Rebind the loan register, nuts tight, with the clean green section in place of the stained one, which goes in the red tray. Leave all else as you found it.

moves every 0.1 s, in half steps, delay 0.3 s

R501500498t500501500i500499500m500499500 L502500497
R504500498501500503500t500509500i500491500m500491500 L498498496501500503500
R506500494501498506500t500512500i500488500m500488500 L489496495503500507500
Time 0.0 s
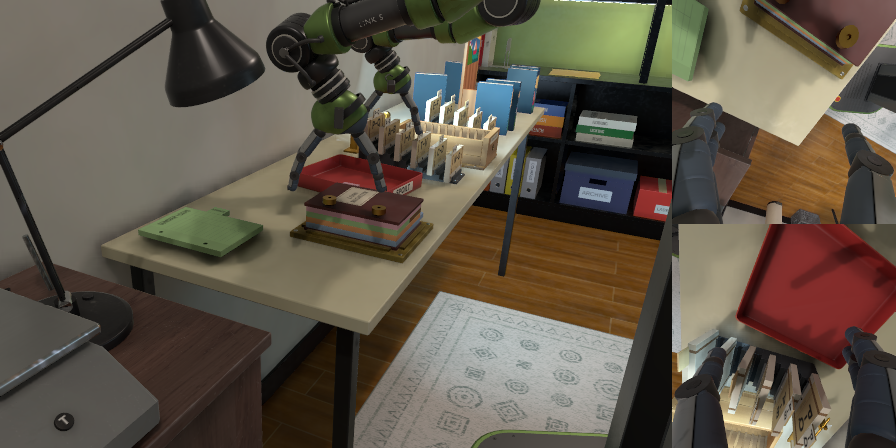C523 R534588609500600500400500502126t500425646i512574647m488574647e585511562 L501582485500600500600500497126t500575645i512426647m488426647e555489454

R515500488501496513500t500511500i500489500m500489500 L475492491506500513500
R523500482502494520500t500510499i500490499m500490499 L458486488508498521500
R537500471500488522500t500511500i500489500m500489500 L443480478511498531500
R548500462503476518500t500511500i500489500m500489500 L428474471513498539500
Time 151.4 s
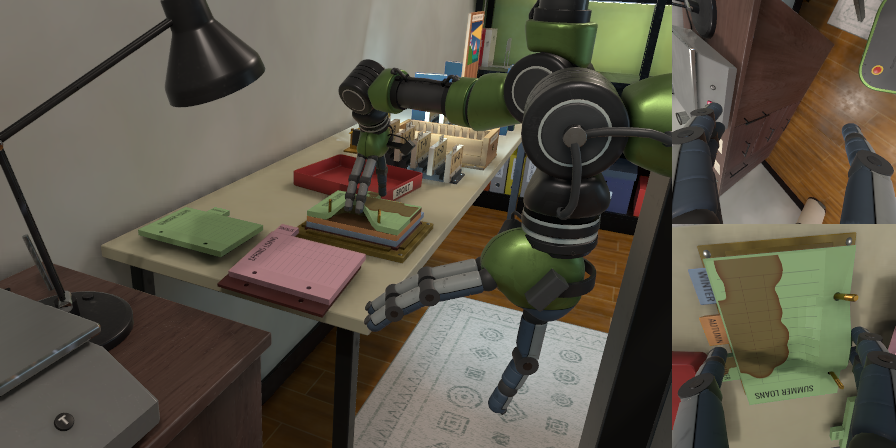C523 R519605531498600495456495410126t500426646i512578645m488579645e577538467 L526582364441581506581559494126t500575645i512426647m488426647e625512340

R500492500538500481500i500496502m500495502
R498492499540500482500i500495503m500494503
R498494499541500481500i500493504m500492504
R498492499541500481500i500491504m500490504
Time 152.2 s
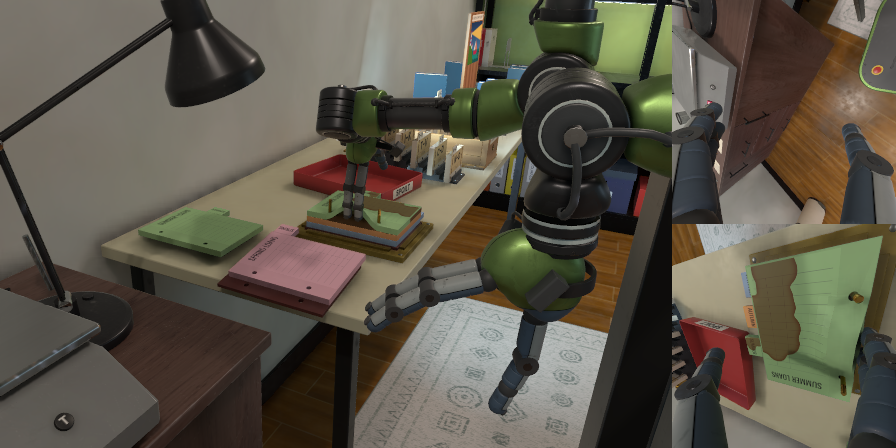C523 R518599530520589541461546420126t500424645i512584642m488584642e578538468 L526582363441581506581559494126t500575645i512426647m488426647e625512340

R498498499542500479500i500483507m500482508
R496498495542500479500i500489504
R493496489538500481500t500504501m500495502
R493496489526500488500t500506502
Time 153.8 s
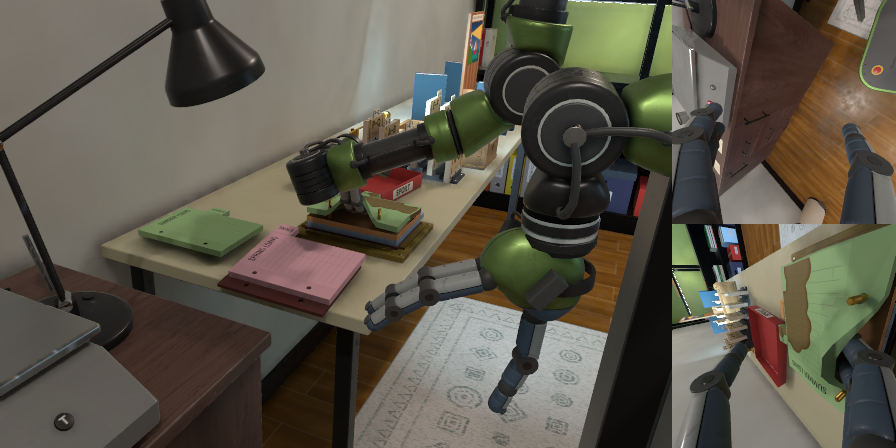C523 R516595526536558573475582448092t500448652i512557650m488557651e567538471 L526582364441581506581559494126t500575645i512426647m488426647e625512340

R497504501t500499500i500498500m500499500
Rt500501500i500497500m500498500
R500504500t500499500i500499500m500500501
R498502499t500501500i500498500m500498500
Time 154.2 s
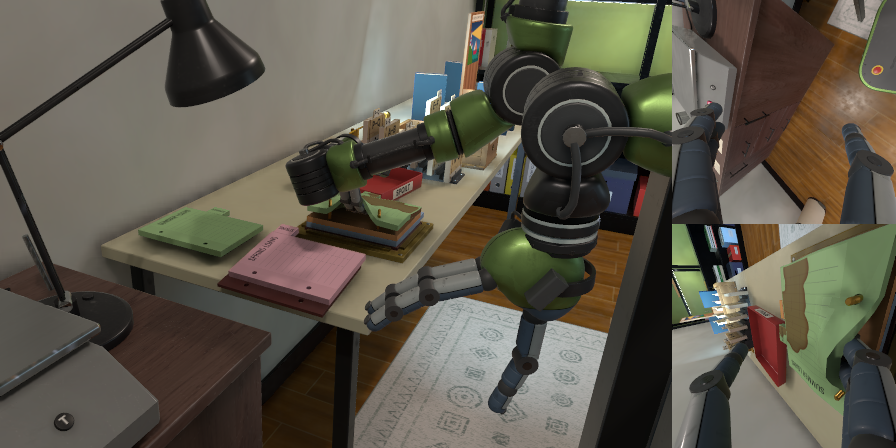C523 R516595525536558573475582448090t500449652i512556651m488556651e567538471 L526582364441581506581559494126t500575645i512426647m488426647e625512340

Rt500499500i500500501m500501500
Rt500501500i500499501m500498500
R497504501t500499500i500501500m500501500
Rt500501500i500498500m500499500
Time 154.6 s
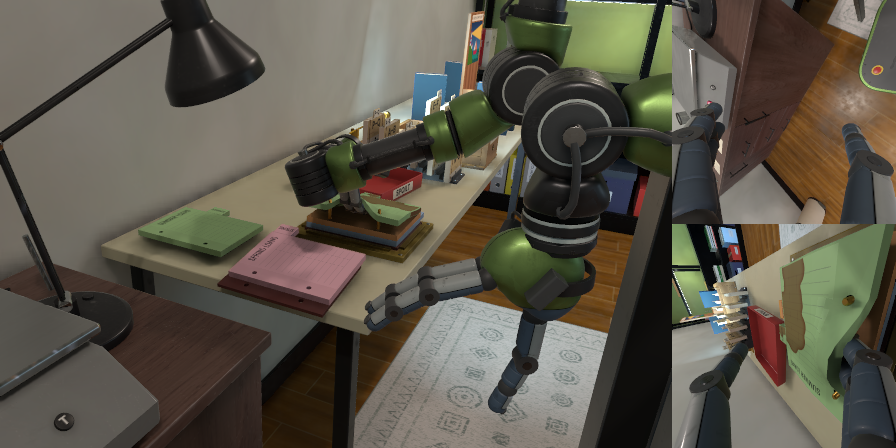C523 R516595525536558573475582448089t500449652i512554651m488555652e567538471 L526582364441581506581559494126t500575645i512426647m488426647e625512340

R498504499t500501499i500498499m500498499
Rt500504499i500496499m500496499
R500502500t500502499i500498499m500498499
R500502500t500504498i500496499m500496499
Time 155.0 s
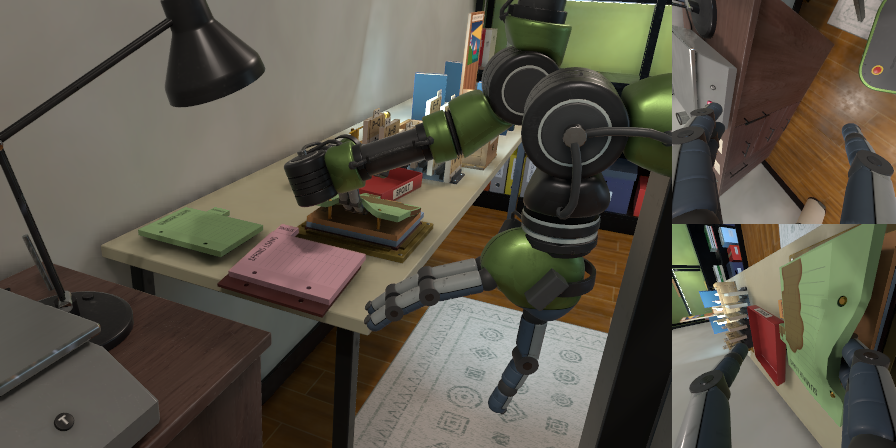C523 R515595524536558573475582448089t500449652i512554651m488555652e567538471 L526582364441581506581559494126t500575645i512426647m488426647e625512340

R498502499i500497499m500497499
Rt500505498i500495499m500495499
R497504501t500505498i500495499m500495499
R497504501t500508497i500492498m500493498
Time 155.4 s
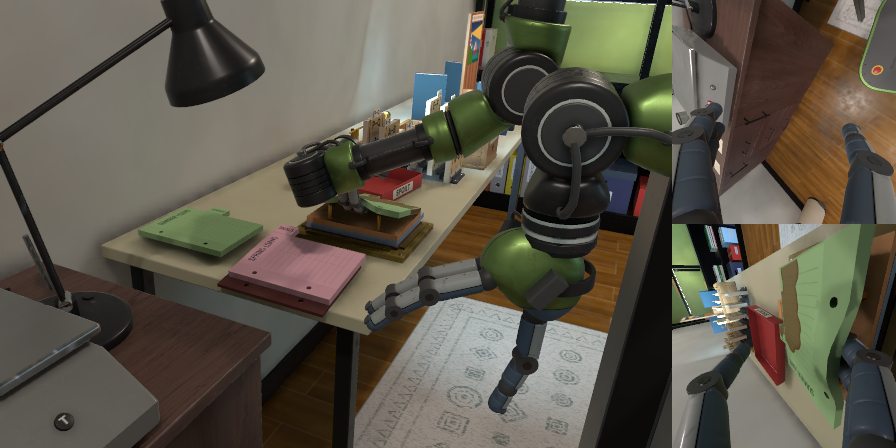C523 R515595524536558573475582448082t500452651i512550650m488552651e567538471 L526582364441581506581559494126t500575645i512426647m488426647e625512340

Rt500507497i500492498m500492498
R498502499t500514496i500485497m500486497
Rt500517495i500481496m500482496
R498504499t500519495i500479496m500480496
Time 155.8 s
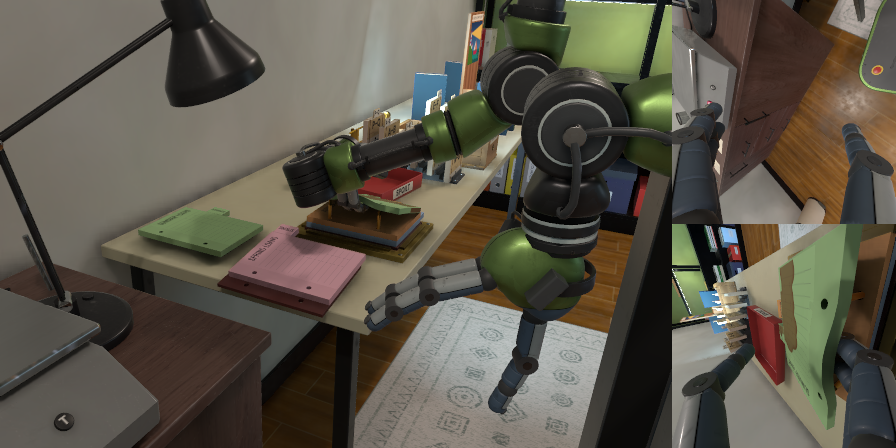C523 R515595523536558573475582448066t500461647i512543648m488544649e566538471 L526582364441581506581559494126t500575645i512426647m488426647e625512340

Rt500515496i500483497m500483497
R498504499t500513496i500486497m500486497
Rt500509498i500489498m500490498
Rt500509498i500490498m500491498
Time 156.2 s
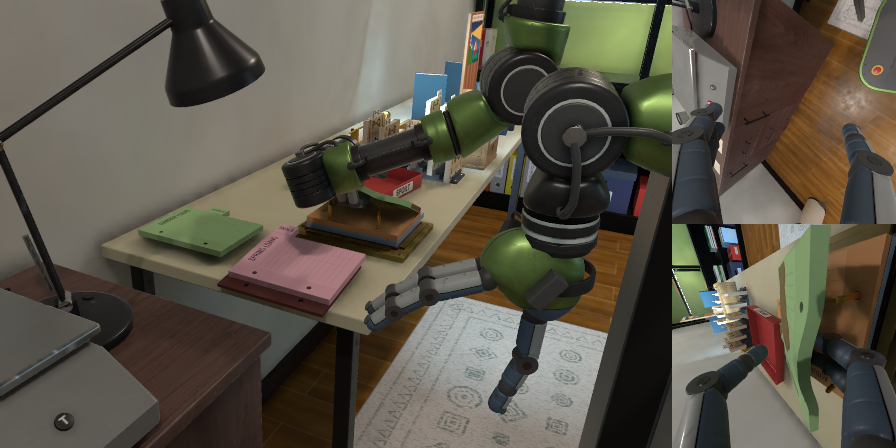C523 R515595523536558573475582448028t500479642i512523644m488524645e566538471 L526582364441581506581559494126t500575645i512426647m488426647e625512340

R499502502t500505500m500494500
R498502499t500508498i500491498m500492499
Rm500493498
R498504499t500511496i500489497m500490497
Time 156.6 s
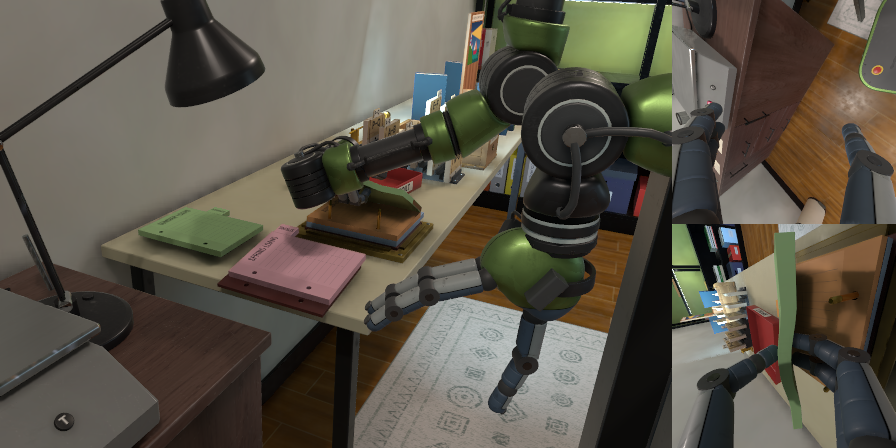C523 R515595522536558573475582448009t500488640i512514643m488514643e566538471 L526582364441581506581559494126t500575645i512426647m488426647e625512340

Ri500488497m500490497
R497504501t500511495i500488496m500489496
Rt500512495i500487495
Rm500488496
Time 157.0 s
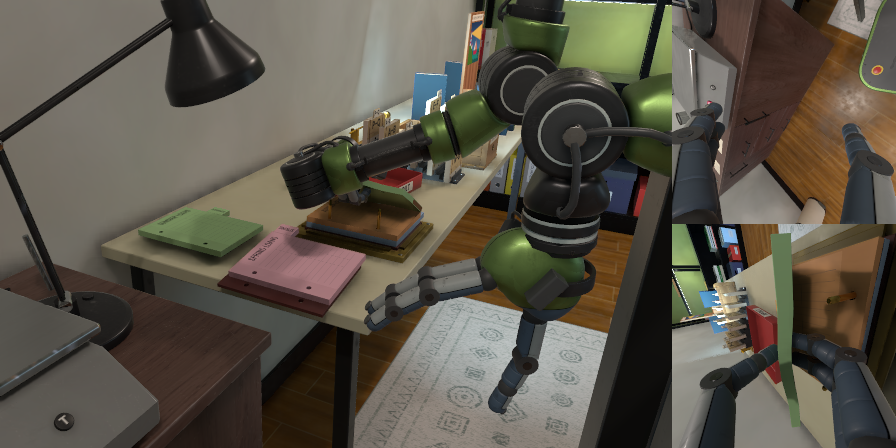C523 R514595522536558573475582448007t500489641i512513644m488513644e566538471 L526582364441581506581559494126t500575645i512426647m488426647e625512340

hold
hold
hold
R502492504497500501500
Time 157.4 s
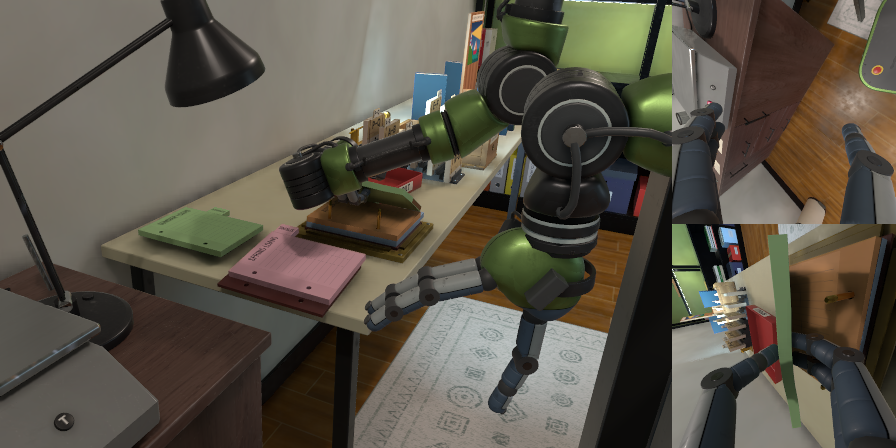C523 R514595521536558573475582448006t500489641i512512645m488513645e565538471 L526582364441581506581559494126t500575645i512426647m488426647e625512340

R502478508494500501500
R506456520487500506500
R505440537483500508500
R507440564483502508500
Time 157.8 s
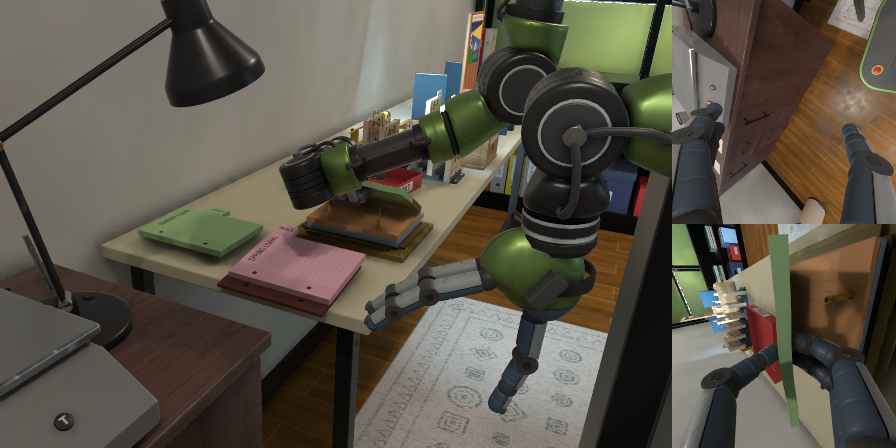C523 R514595521535558573475581448006t500489642i512512645m488512645e566538471 L526582364441581506581559494126t500575645i512426647m488426647e625512340

R503450589487506509500
R499470613491508506500
R492482628492508505500
R491492637493508503500
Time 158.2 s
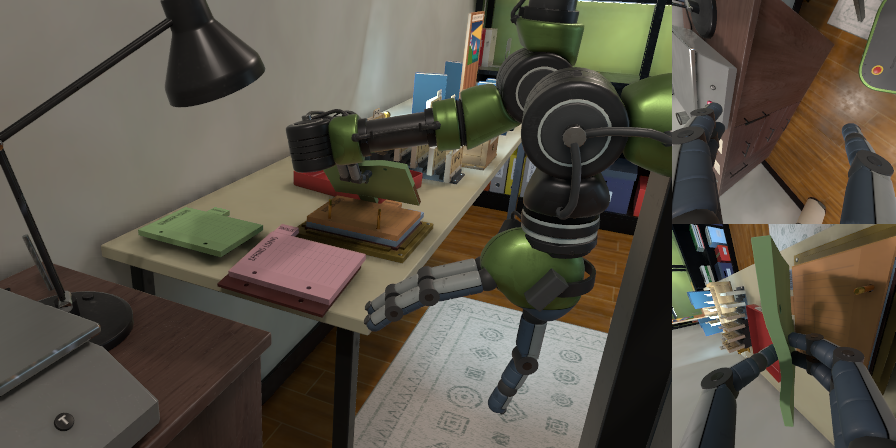C523 R515586527533566567471575441006t500489642i512512645m488512645e573538471 L526582364441581506581559494126t500575645i512426647m488426647e625512340

R490494638493508503500
R493494638494508506500
R493494638494508506500
R493494638494508506500
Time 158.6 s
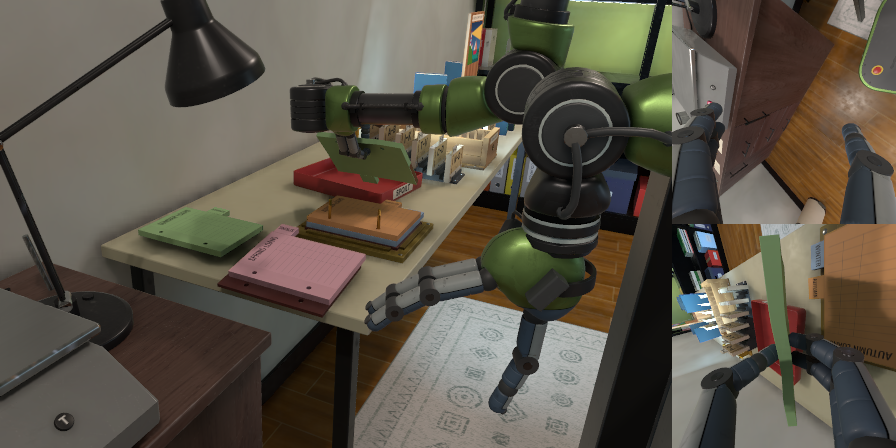C523 R514581550534572561465570438006t500489642i512512645m488512645e564538475 L526582364441581506581559494126t500575645i512426647m488426647e626512340

R493496638492508505500
R493502638492508505500
R495514634492508505500
R499544613495506504500
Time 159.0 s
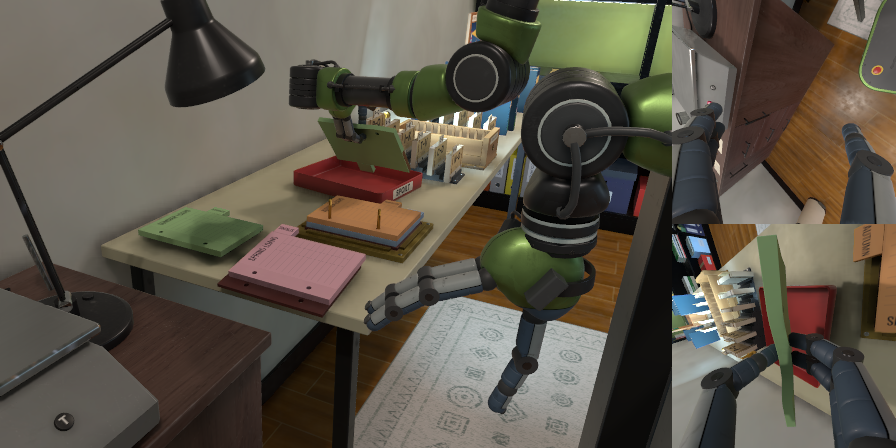C523 R514579574535575556459566437006t500489642i512512645m488512645e553535486 L526582364441581506581559494126t500575645i512426647m488426647e626512341

R505574586
R500590545495500504500
R491588514494500506500
R480580490489500510500
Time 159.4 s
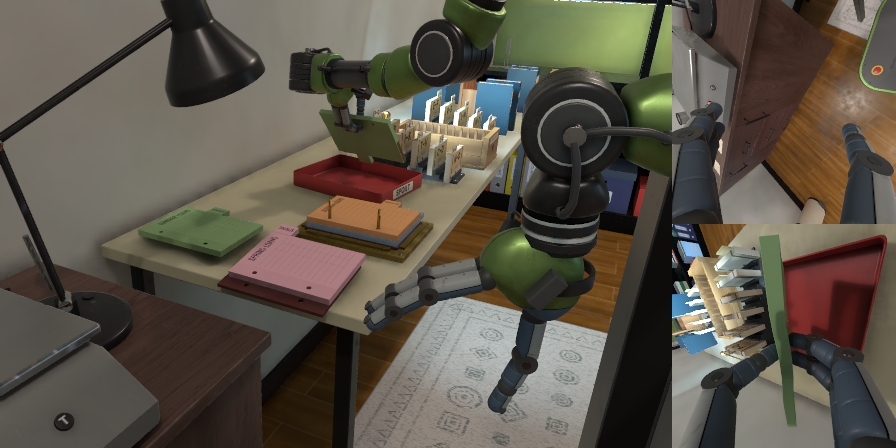C523 R514583595536579550455562436006t500489642i512512645m488512645e543528502 L526582364441581506581559494126t500575645i512426647m488426647e626512341

R475574479486500510500
R475568479479500515500
R481562485474498519500
R488558492469500523500
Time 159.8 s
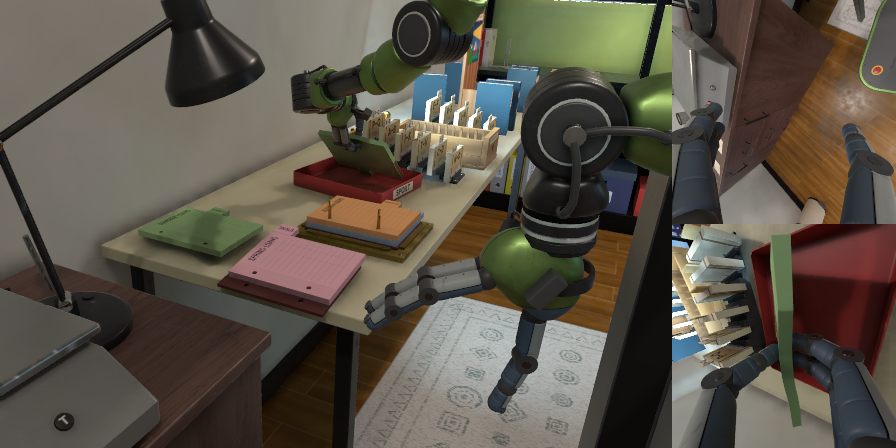C523 R512597596533582547452557433006t500489642i512512645m488512645e537523508 L526582364441581506581559494126t500575645i512426647m488426647e626512341

R491554499466500524500
R493546503466500524500t500513495i500486495m500487495
R496540507470500521500
R497532508478500517500
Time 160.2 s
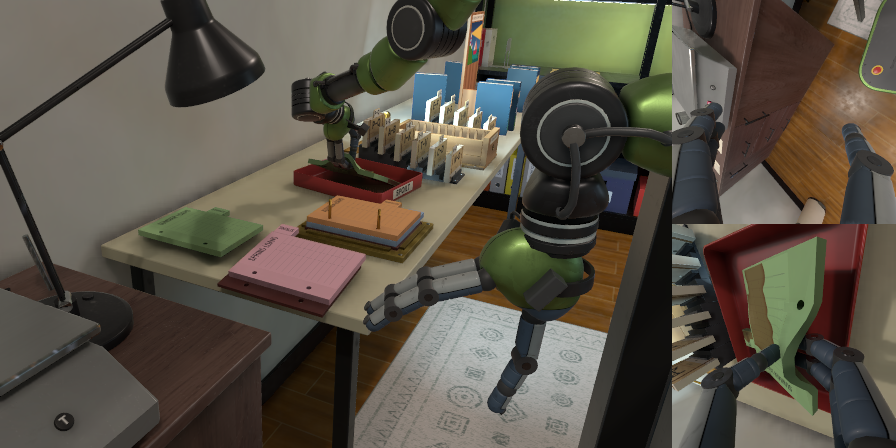C523 R509607592523591533447540426006t500489642i512512645m488513645e537522510 L526582364441581506581559494126t500575645i512426647m488426647e626512341

R497524508485500512500t500511496i500484493m500486494
hold
R497512508496500502500t500508497i500487495m500489495
R497512508496500502500t500503499i500496499m500496499
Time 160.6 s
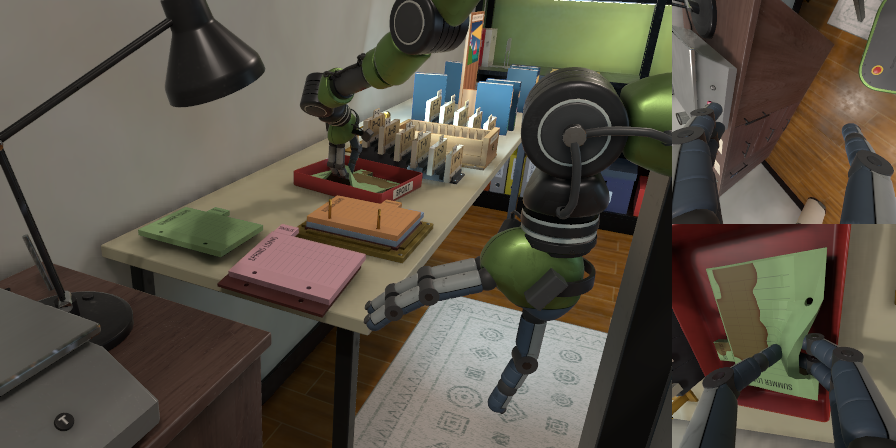C523 R509612592513597518443522421006t500491641i512513646m488513646e538520514 L526582364441581506581559494126t500575645i512426647m488426647e626512341

R496514507493500503500t500499500i500501500m500501500
R497514505492500505500t500498500i500502500m500502500
R497514505492500505500t500496500i500503499m500503499
R495512504492500505500t500495500i500503499m500503499
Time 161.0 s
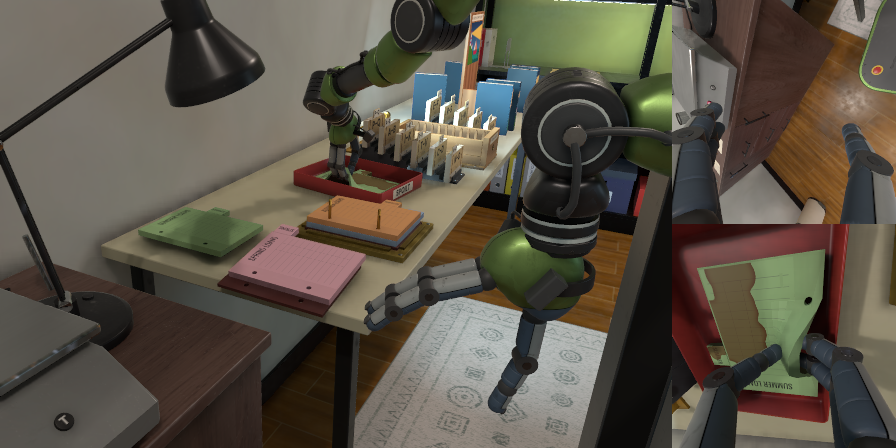C523 R509613592510598515443518420006t500491641i512514647m488514646e539520515 L526582364441581506581559494126t500575645i512426647m488426647e626512341

R494512506494500506500t500482503i500513499m500513499
R494512506494500506500t500473504i500520499m500519499
R496512507492500505500t500471503i500519499m500519499
R495512504492500505500t500487502i500509500m500509500
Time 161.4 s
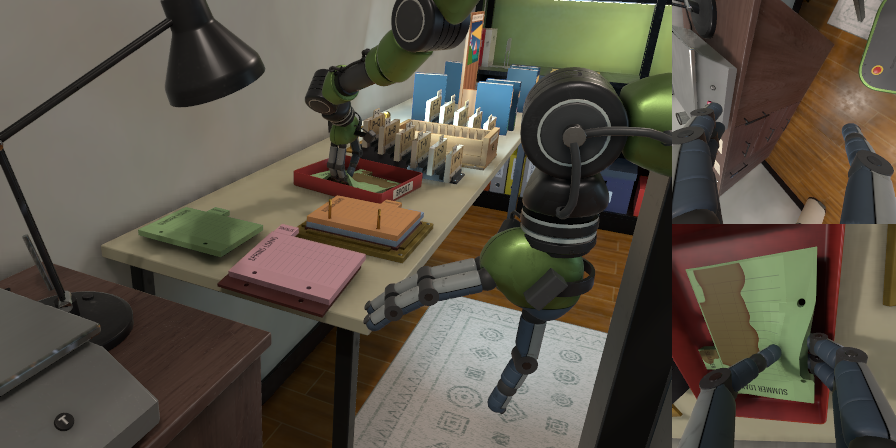C523 R508613591507599510442512419015t500487641i512519647m488519646e539520515 L526582364441581505581559494126t500575645i512426647m488426647e626512341

R494512506492500505500t500500501i500502501m500501501
Ri500499501
Rt500504500i500499501
R497510508i500499500
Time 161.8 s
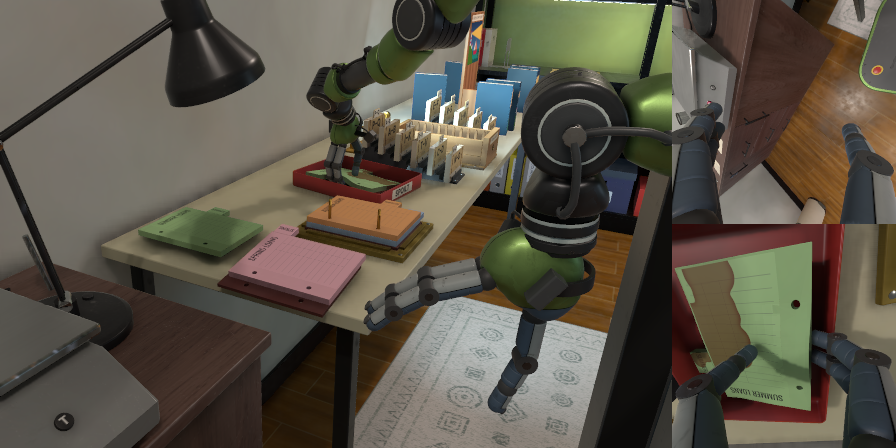C523 R508614591504600506442507419059t500460645i512536646m488536646e539519516 L526582364441581506581559494126t500575645i512426647m488426647e626512341

Ri500499500
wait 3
R497500508
R498486506
R498460503
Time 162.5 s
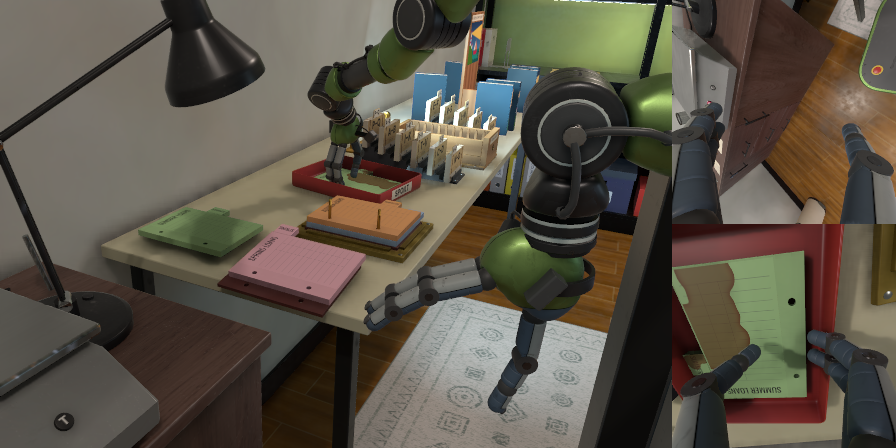C523 R508614590503600504442505419052t500465645i512534647m488534647e540519517 L526582364441581506581559494126t500575645i512426647m488426647e626512341

R494440498t500496500i500504500m500504500
R481424485t500488500i500512500m500512500
R467422470t500488500
R448436448
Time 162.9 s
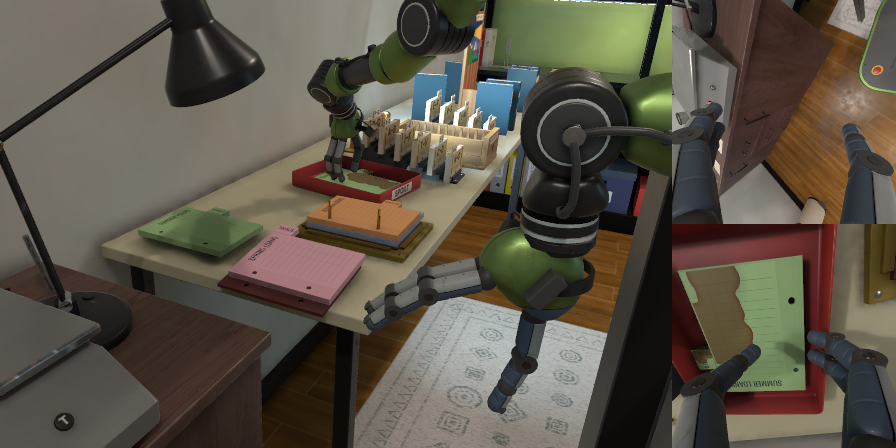C523 R508609590503600504442505419052t500465645i512534647m488534647e541522514 L526582364441581505581559494126t500575645i512426647m488426647e626512341

R431454433
R420470421
R415476418
R413478417
